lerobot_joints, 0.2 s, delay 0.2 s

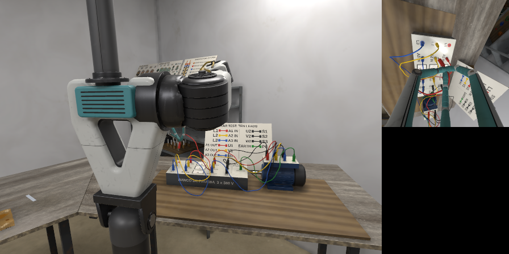R joints 100 1 -107 79 82 -84 99, 676 73 1140, 31 -22 -93, 88 -30 36, 0, tips 0 -3 200, 5 2 200, -5 3 200. Torso joints 524. Base. Camera -462 -307 1461, 94 26 -21, 26 -97 -3
{"j1.pos": 100.0, "j2.pos": 0.9, "j3.pos": -107.5, "j4.pos": 79.2, "j5.pos": 82.4, "j6.pos": -83.7, "j7.pos": 98.8, "grip.pos": 0, "thumb_x.pos": 0.0, "thumb_y.pos": -3.0, "thumb_z.pos": 200.1, "index_x.pos": 4.9, "index_y.pos": 2.4, "index_z.pos": 200.4, "middle_x.pos": -4.8, "middle_y.pos": 2.8, "middle_z.pos": 200.3, "t1.pos": 523.6, "forward.pos": 0.0, "left.pos": 0.0, "turn_left.pos": 0.0}

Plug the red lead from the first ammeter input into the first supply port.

{"j1.pos": 93.0, "j2.pos": -5.9, "j3.pos": -113.4, "j4.pos": 68.6, "j5.pos": 71.6, "j6.pos": -76.4, "j7.pos": 110.5, "grip.pos": 35, "thumb_x.pos": 0.0, "thumb_y.pos": 30.0, "thumb_z.pos": 183.7, "index_x.pos": -35.2, "index_y.pos": -20.6, "index_z.pos": 175.4, "middle_x.pos": 35.1, "middle_y.pos": -20.5, "middle_z.pos": 175.3, "t1.pos": 523.5, "forward.pos": 0.0, "left.pos": 0.1, "turn_left.pos": 0.0}
